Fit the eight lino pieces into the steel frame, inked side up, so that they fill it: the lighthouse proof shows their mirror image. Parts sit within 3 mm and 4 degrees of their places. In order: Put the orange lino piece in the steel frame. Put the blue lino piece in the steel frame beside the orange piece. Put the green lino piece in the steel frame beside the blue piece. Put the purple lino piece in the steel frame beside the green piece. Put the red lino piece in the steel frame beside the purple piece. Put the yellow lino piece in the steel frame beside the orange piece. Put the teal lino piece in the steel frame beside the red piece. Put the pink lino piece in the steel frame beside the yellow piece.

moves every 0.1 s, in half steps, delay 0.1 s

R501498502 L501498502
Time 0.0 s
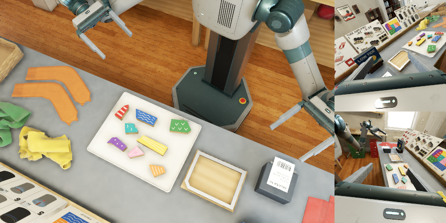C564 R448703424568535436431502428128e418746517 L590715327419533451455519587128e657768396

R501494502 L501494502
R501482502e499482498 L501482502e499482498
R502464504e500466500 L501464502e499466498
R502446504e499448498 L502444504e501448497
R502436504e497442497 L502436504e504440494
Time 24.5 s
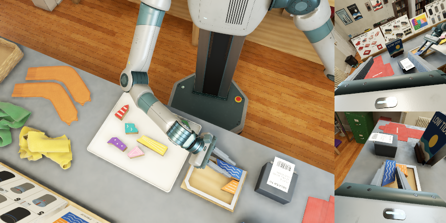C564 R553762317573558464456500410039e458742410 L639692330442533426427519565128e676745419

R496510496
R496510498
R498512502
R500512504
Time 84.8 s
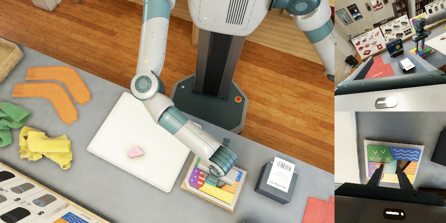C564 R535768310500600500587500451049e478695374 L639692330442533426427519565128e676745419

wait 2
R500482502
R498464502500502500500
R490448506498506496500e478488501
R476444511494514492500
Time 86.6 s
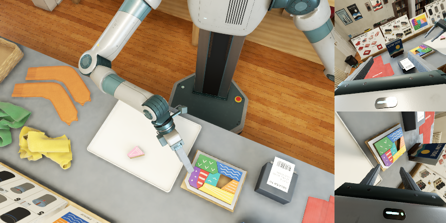C564 R509750320540572444527432432072e422717416 L639692330442533426427519565128e676745419

R407496537497544458500
R401500538513548466500
R405504535531546479500
R415508533546544490500
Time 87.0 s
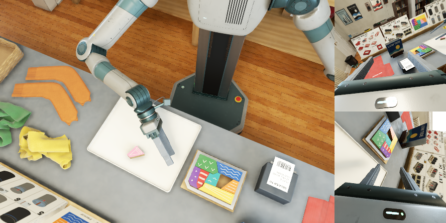C564 R494749326541559430491426433072e414725438 L639692330442533426427519565128e676745419

R425508527554540498500
R433510526558538504500
R439512524560536506500
R441514526560534508500
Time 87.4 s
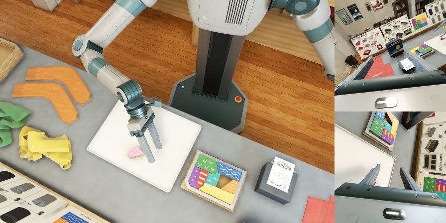C564 R480750331527576441469448420072e411720436 L639692330442533426427519565128e676745419

R441516526558536510500
R441518526558536512500
R441522526556538512500
R439526526554540512500
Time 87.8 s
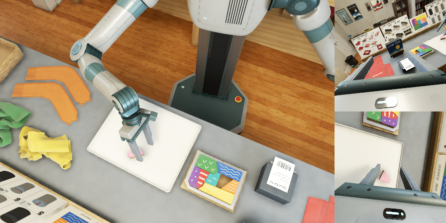C564 R470753335513593466453476415072e414714424 L639692330442533426427519565128e676745419

R441530524546538510500e520474451
R449534522536534509500e511474466
R461538517524526507500e505484482
R472538513514518505500
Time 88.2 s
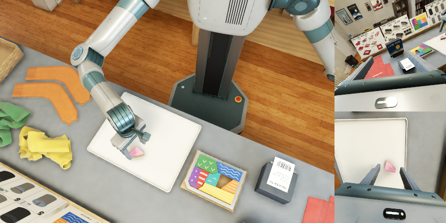C564 R460759338503600493435497424072e417709416 L639692330442533426427519565128e676745419

R484528509
hold
hold
R500498504500500500500
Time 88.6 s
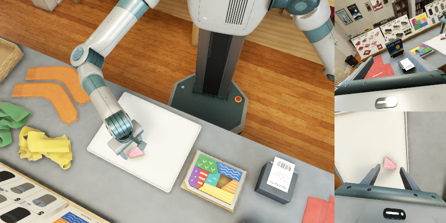C564 R456764340500600500429500429072e417709415 L639692330442533426427519565128e676745419

hold
R500500502
R500508502
R500518502
R500526502
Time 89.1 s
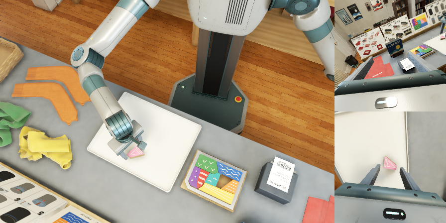C564 R456765340500600500429500429072e418709415 L639692330442533426427519565128e676745419

R500528502
R500524502
R500518502
R498510502
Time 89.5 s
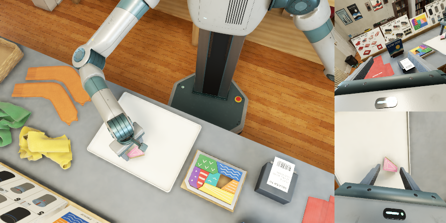C564 R456770340500600500429500429072e418711416 L639692330442533426427519565128e676745419

R498506502
hold
R500500502
R500498502
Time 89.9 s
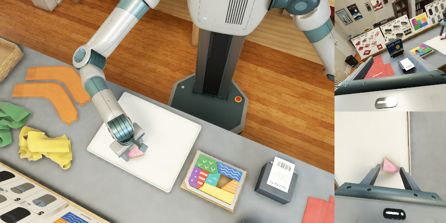C564 R456771340500600500429500429072e418712416 L639692330442533426427519565128e676745419

R500498502500500500474
hold
hold
hold
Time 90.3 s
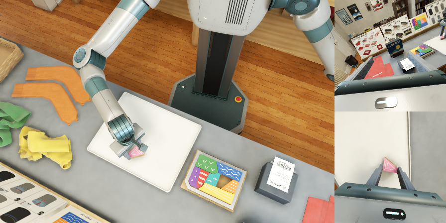C564 R456771340500600500429500429053e418712416 L639692330442533426427519565128e676745419

R500492502
R500482502
R500468502
R498456502
R498458502
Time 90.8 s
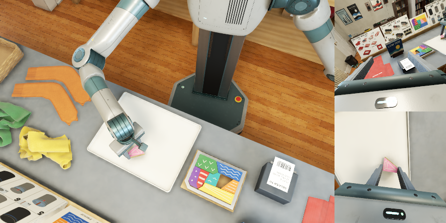C564 R456768340500600500429500429053e418711415 L639692330442533426427519565128e676745419

R498472502
R500488504
hold
hold
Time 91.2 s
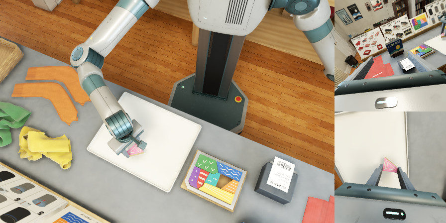C564 R456763340500600500429500429053e417709415 L639692330442533426427519565128e676745419

hold
R512478498496498498500
R526458493490498496500
R553442482476494493500
R575440473462492487500
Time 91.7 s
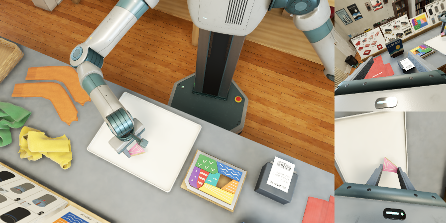C564 R459759339501600497430498429053e417708414 L639692330442533426427519565128e676745419

R591450469449490482500
R595458469443488476500
R595468469439488470500
R597472467439488468500
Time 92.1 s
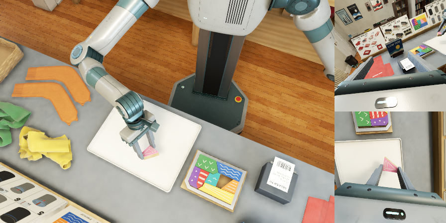C564 R475751333512594468434484427053e416710418 L639692330442533426427519565128e676745419

R609478462441486464500
R623480458449484466500
R636486453471482475500
R642492449498480490500
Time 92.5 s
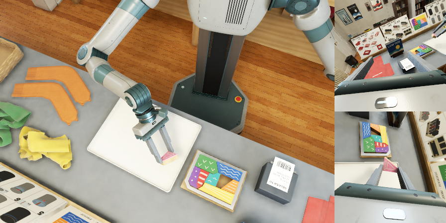C564 R494747326533575442435473428053e417721427 L639692330442533426427519565128e676745419

R636500449524482509500
R626506454543484527500
R611508462551486536500
R599510468554488542500
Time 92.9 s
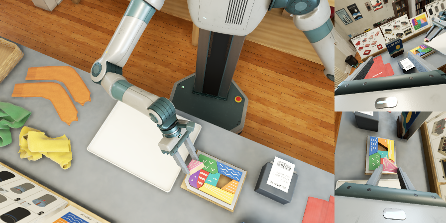C564 R517748317534584457445481419053e434721407 L639692330442533426427519565128e676745419

R589514471550490542500
R587520473546490542500
R581528473537490537500
R577536475529492531500
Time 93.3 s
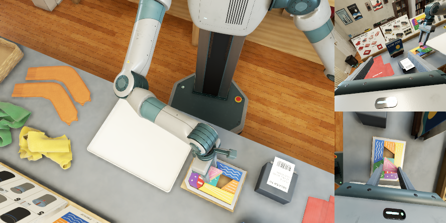C564 R533752311513598488454495412053e462705381 L639692330442533425427519565128e676745419

R559540482519494521500
R540540489510496514500
R518530495
R504518500
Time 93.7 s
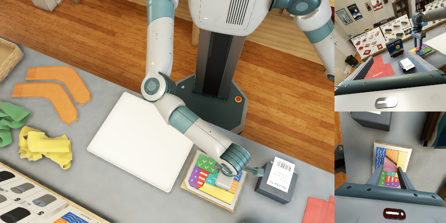C564 R544759308500600500457501410053e487697373 L639692330442533426427519565128e676745419

hold
hold
hold
R498498500512498496500
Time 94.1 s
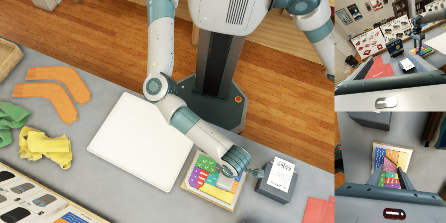C564 R544760308500600500458500409053e489698373 L639692330442533426427519565128e676745419

R496498498522498491500
R496502498522498491500
R498508502
R498510504
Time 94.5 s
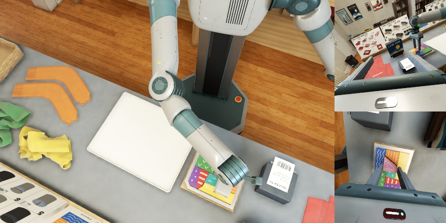C564 R544761307504599511459512410053e494695372 L639692330442533426427519565128e676745419

R496510504
R496508502
R496506500
R498504500498502500500
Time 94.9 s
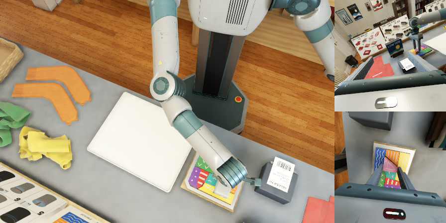C564 R544763307504599511459512410053e495695372 L639692330442533426427519565128e676745419

R498506502496500502500
R498508504492500502500
R498510506488500504500
R498512506486500504500e486526506
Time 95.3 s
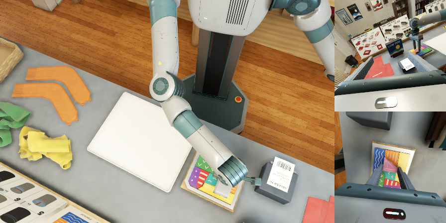C564 R544764307503600508459509409053e494696373 L639692330442533426427519565128e676745419

R500512506486500506500
R500512504490500504500
R500510504
R500506504496500500500
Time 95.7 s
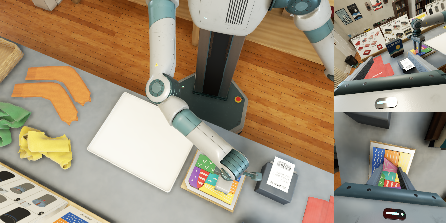C564 R544767307500600501458501409053e491701374 L639692330442533426427519565128e676745419

R500502504
hold
hold
hold
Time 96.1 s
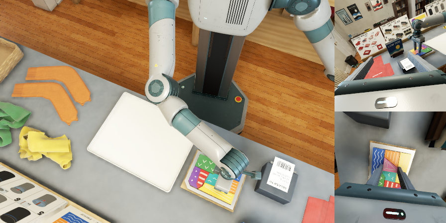C564 R544768308500600500458500409053e490702374 L639692330442533426427519565128e676745419

R498498502500500500514
R498498502500500500507
hold
hold
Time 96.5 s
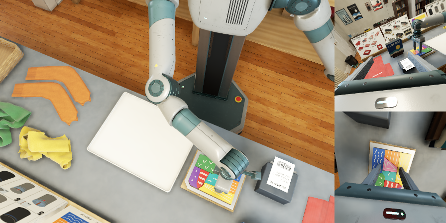C564 R544768307500600500458500409059e490702374 L639692330442533426427519565128e676745419

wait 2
R500482504
R500464504
R498446504496500498500
R496438508488500496540
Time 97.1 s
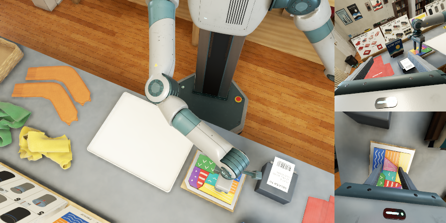C564 R544766308500600500458500409060e490701374 L639692330442533426427519565128e676745419

R494424512476500493540
R493408516466500489540
R493394520455500486528e405510519
R493392524449500484500
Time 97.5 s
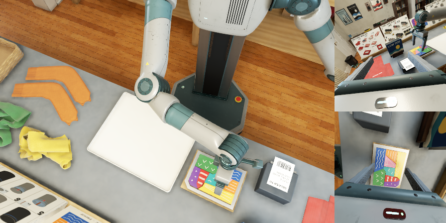C564 R543753309503599487458490410111e479699375 L639692330442533426427519565128e676745419

R493396526447500484500
R493404526445500484500
R493414524445500484500
R493422524447500484500
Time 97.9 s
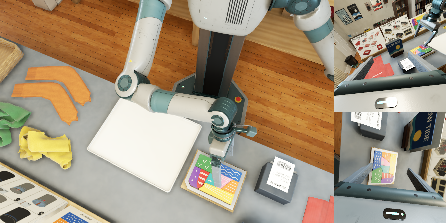C564 R542735313512590457456466417128e463701379 L639692330442533426427519565128e676745419

R493438522451500486500
R495456520460500487500
R496480514470498491500
R496494510480498493500
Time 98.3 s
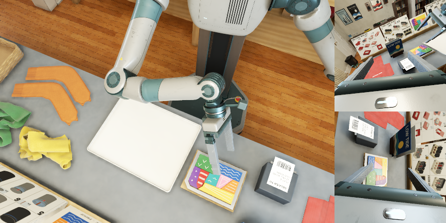C564 R541724316519572433452447430128e453706385 L639692330442533426427519565128e676745419

R498502506488500496500
hold
hold
hold
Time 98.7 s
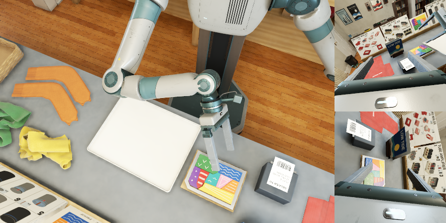C564 R541723317521564426451442435128e450710388 L639692330442533426427519565128e676745419

hold
hold
hold
hold
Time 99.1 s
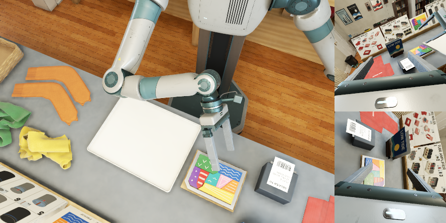C564 R541724317521564426451442435128e450710388 L639692330442533426427519565128e676745419

hold
hold
hold
hold
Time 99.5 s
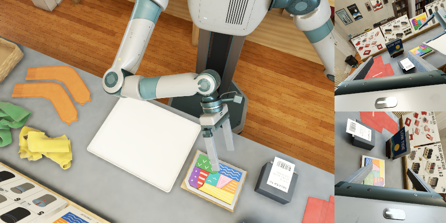C564 R541724317521564426451442435128e450710388 L639692330442533426427519565128e676745419

done
